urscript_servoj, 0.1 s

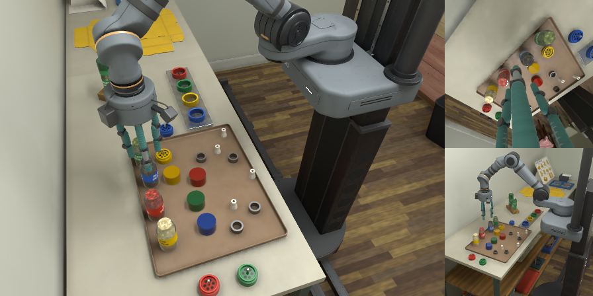R joints -9 -7 37 96 -15 55 2, 594 129 171, 0 -1 -100, 0 -100 1, 59. Torso joints 816. Base. Camera 588 718 766, -21 -67 -71, -95 31 0
servoj([-0.1527, -0.1238, 0.6506, 1.6776, -0.2651, 0.9570, 0.0278])
rq_move(137)
set_torso([0.816])
set_base([0.000, 0.000, 0.0000])

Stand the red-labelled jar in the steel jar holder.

servoj([-0.2073, -0.1366, 0.7411, 1.6266, -0.2457, 0.9015, 0.1082])
